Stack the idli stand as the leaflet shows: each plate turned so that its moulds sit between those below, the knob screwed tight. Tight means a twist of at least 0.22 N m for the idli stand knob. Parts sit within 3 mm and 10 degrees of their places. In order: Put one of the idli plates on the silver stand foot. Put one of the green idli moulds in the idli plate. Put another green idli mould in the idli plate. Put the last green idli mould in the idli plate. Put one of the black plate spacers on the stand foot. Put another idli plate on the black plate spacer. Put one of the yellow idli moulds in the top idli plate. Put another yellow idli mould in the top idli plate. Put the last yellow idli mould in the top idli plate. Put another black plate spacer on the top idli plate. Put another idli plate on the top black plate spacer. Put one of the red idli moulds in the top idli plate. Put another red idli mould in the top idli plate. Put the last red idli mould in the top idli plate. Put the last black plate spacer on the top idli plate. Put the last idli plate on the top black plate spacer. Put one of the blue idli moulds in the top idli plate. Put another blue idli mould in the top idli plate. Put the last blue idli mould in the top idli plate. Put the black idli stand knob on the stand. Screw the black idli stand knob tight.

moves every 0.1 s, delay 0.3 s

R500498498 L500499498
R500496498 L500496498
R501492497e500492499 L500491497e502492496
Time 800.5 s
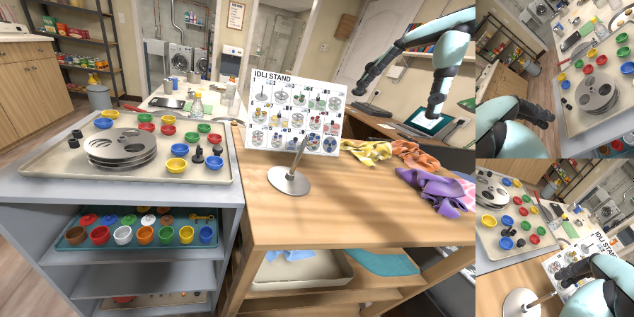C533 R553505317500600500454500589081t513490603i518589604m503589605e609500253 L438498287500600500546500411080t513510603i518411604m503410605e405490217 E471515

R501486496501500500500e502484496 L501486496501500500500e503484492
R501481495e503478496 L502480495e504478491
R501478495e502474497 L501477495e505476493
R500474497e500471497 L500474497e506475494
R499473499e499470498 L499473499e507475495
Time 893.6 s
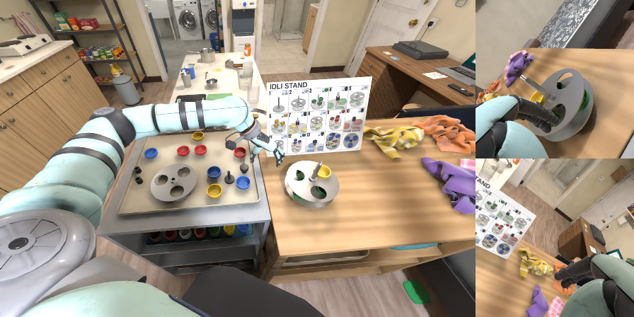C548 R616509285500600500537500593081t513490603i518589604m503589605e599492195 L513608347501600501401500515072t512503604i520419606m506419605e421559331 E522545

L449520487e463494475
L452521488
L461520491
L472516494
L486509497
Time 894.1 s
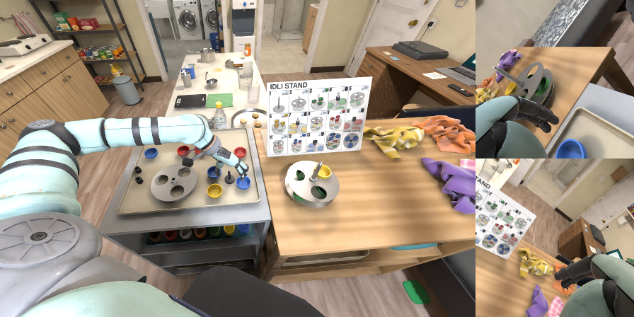C548 R616509285500600500537500593081t513490603i518589604m503589605e599492195 L485617340500600501401500515072t512503604i520419606m506418605e397557318 E522545

L496502498
hold
hold
hold
hold
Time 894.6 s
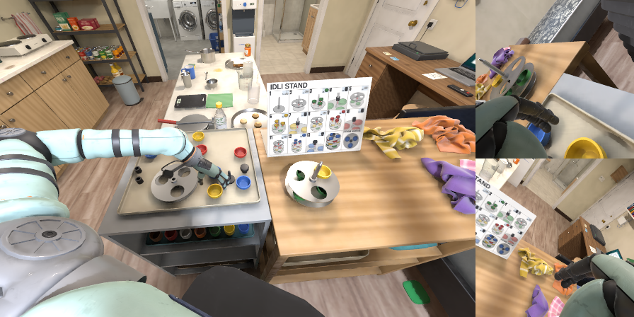C548 R616509285500600500537500593081t513490603i518589604m503589605e599492195 L472624337500600500401500515072t512503604i520419606m506418605e389556311 E522545

hold
L500499500
hold
L500499499
hold
hold
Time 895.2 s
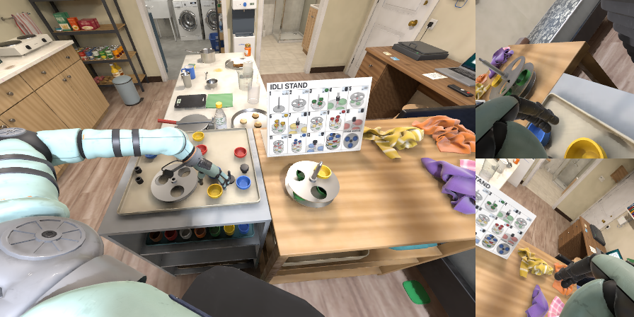C548 R616509285500600500537500593081t513490603i518589604m503589605e599492195 L472624337500600500401500515072t512503604i520419606m506418605e389556311 E522545

L500510500
L500520500t500497500i500502500m500503500
L500521501t500495500i500504500m500505500
L500517500m500505500
L500509499t500496500i500503500m500505500
L499502499501500500500t500495500i500503500m500505500
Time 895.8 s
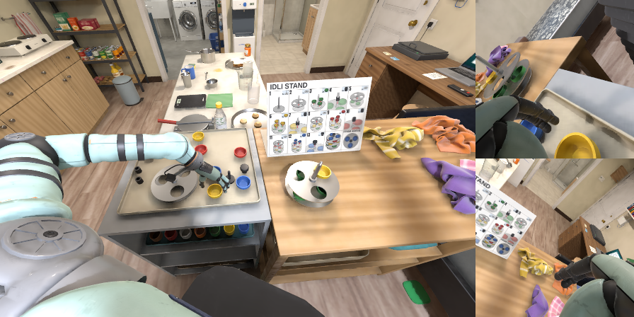C548 R616509285500600500537500593081t513490603i518589604m503589605e599492195 L472630338500600500401500515069t512502605i520420606m506420605e390559312 E522545

Li500503500m500505500
Lt500496500i500503500m500505500
Lt500496500i500503500m500505500
L500499500t500496500i500503500m500505500
Lt500501500i500504500m499500500
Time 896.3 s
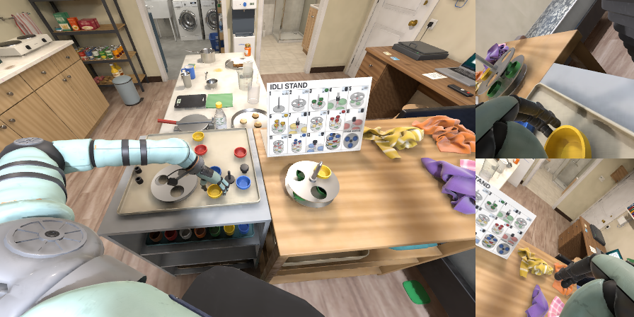C548 R616509285500600500537500593081t513490603i518589604m503589605e599492195 L472634338500600500401500515056t512495605i520425606m505427605e391563312 E522545

Lt500501500m500499500
Li500504500
Li500504500
Li500504500
Lt500497500i500500499m500501500
Lt501492500i500501500m500503500
Lt501488499i499503499m500505499
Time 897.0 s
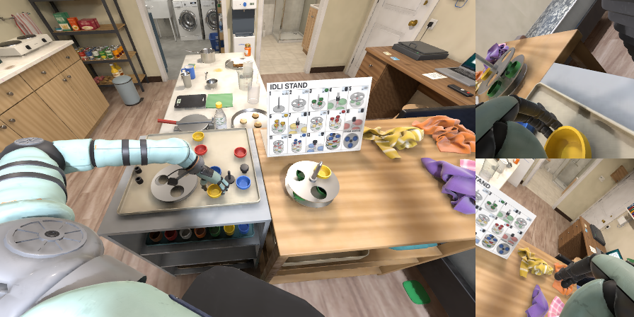C548 R616509285500600500537500593081t513490603i518589604m503589605e599492195 L472634338500600500401500515052t513495605i520431606m505429605e391563312 E522545

Li499505500m500505499
L500497499t500489500i499507500m500507499
L503487498i499508500m500507499
L508477498t500489499
L524475497i500506499
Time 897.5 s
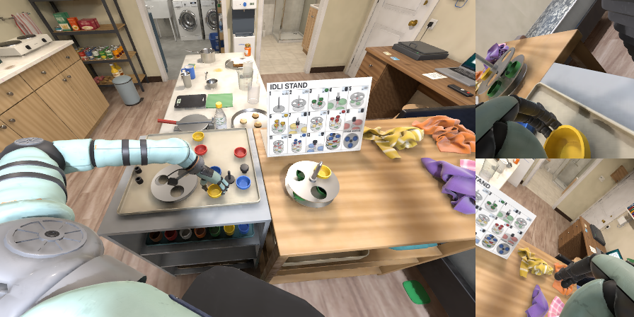C548 R616509285500600500537500593081t513490603i518589604m503589605e599492195 L472634338500600500401500515049t513492604i520431605m505430605e391563312 E522545

L540479495
L548483494
L551485494
L551487494
L550488493
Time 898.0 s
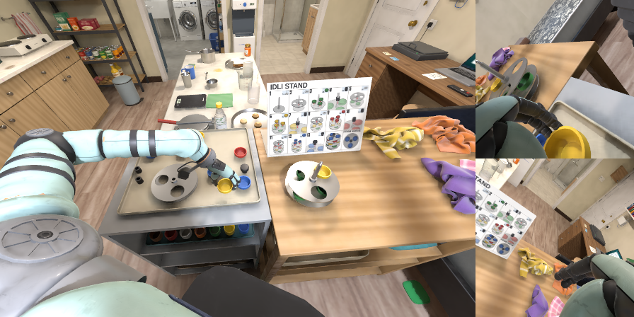C548 R616509285500600500537500593081t513490603i518589604m503589605e599492195 L486624337500600500401500515049t512493604i520432605m505431605e396561317 E522545

L551488493
L551489493
L551490493
L551490493
L551491494
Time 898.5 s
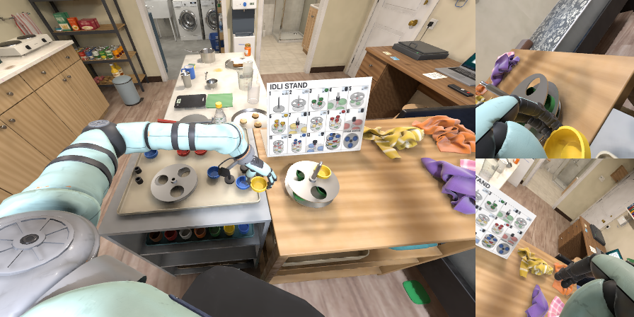C548 R616509285500600500537500593081t513490603i518589604m503589605e599492195 L514618334499600500401499515049t512493604i521432605m505431605e417565328 E522545

L551492494
L550493493
L548495494
L540497495
L529499496
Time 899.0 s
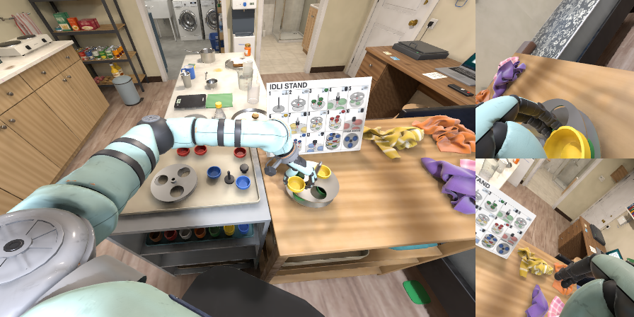C548 R616509285500600500537500593081t513490603i518589604m503589605e599492195 L543614330499600500401499515049t512493604i521432605m505431605e445565333 E522545

L515499498
hold
hold
hold
hold
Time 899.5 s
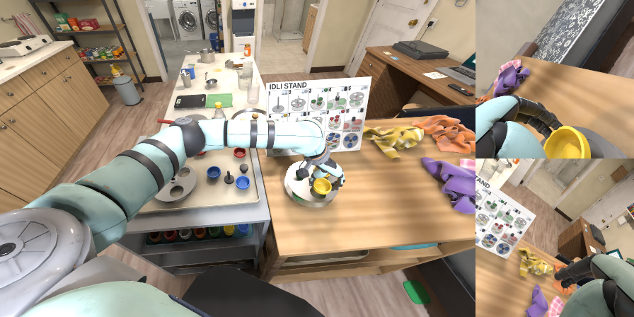C548 R615509285500600500537500593081t513490603i518589604m503589605e598492195 L559613329499600500401499515049t512493604i521432605m505431605e464565330 E522545

hold
hold
hold
L498499500
hold
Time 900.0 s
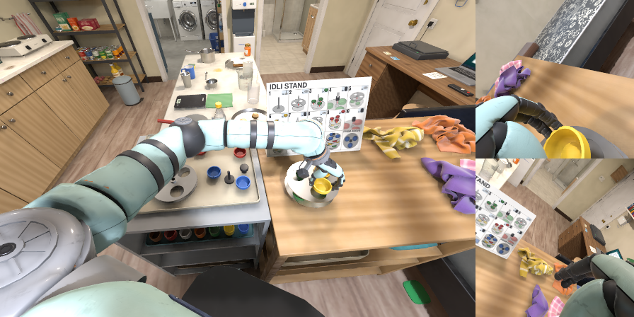C548 R616509285500600500537500593081t513490603i518589604m503589605e598492195 L559613329500600500401500515049t512493604i521432605m505431605e464565330 E522545

hold
hold
L500507498
L500515498
L500515498
L499512499t501491500i499504500m500504499
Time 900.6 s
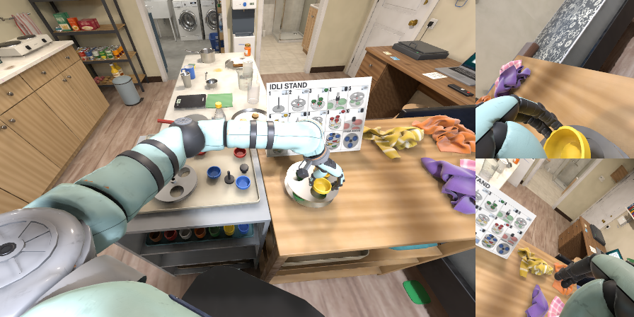C548 R616509285500600500537500593081t513490603i518589604m503589605e599492195 L559614329500600500401500515049t512493604i521432605m505431605e464565330 E522545

L498507499t500497500i500501500m500501500
Lt500501500i500499500m500499500
L499499499t500501500i500499500m500499500
Lt500502500i500498500m500498500
Lt500502500i500497500m500497500
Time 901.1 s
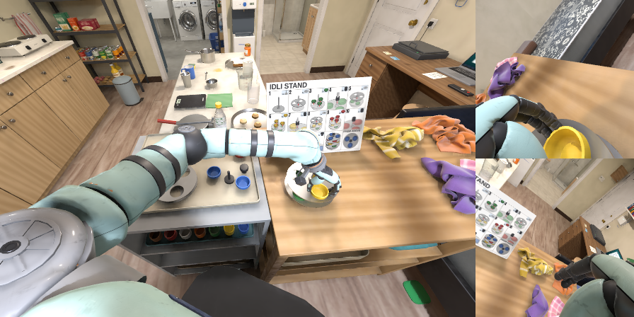C548 R616509285500600500537500593081t513490603i518589604m503589605e598492195 L560621328500600500401500515050t513493604i521432605m505430605e464570329 E522545

Lt500506500i500493500m500494500
Lt500505500i500493500m500494500
Lt500503500
L498496499
L496485498i499499500e498488505
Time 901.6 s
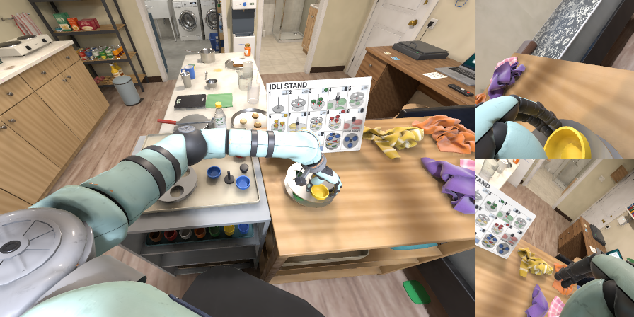C548 R616509285500600500537500593081t513490603i518589604m503589605e598492195 L560621328500600500401500515059t512498604i521426605m505426605e465570329 E522545

L492475497500499500500t500502500i499497500m500497500e492483508
L476474497500494500500t500504500i499496500m500496500
L459477498500488500500i500496500
L450483505500485500500
L447490513499484500500
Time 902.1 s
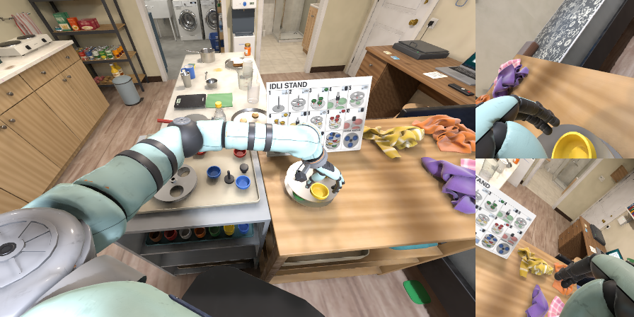C548 R615509285500600500537500593081t513490603i518589604m503589605e598492195 L557614327500600501401500513066t512500604i520421605m505421605e462565331 E522545

L448495519499484500500
L451497524499484501500
L453498528499483501500
L454499530500483501500
L455500531500484501500
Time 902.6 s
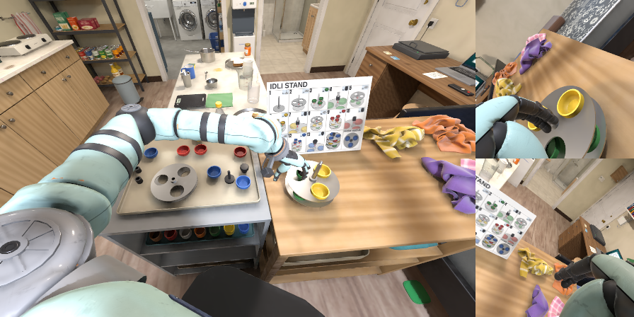C548 R616509285500600500537500593081t513490603i518589604m503589605e599492195 L531607334501600501401501484072t512503604i520418605m505419605e437558334 E522545

L455501532500484500500
L456502534500484500500
L458502534500483501500
L459503535500483501500
L460503536500484500500
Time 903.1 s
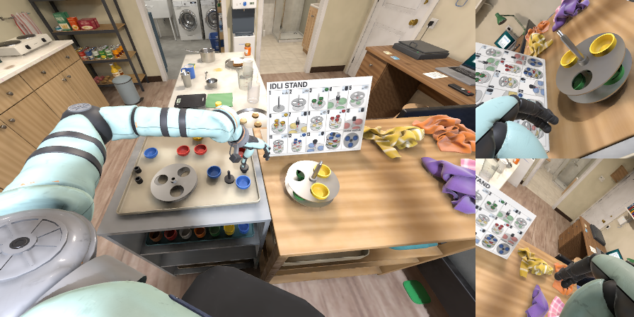C548 R616509285500600500537500593081t513490603i518589604m503589605e599492195 L506608351501600500411501454072t512503604i520418605m505419605e414555329 E522545

L461503537500484500500
L461505537500484501500
L462505537501483501500
L462505537501483500500
L463507538501484500500
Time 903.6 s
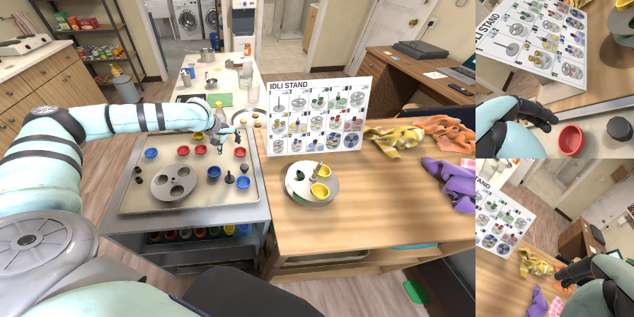C548 R616509285500600500537500593081t513490603i518589604m503589605e599492195 L484610372500600499430500429072t512503604i520418605m505419605e403552323 E522545

L464508538501484501500
L465509538501483501500
L465510539501483500500
L466512538501484500500
L468513536501484500500
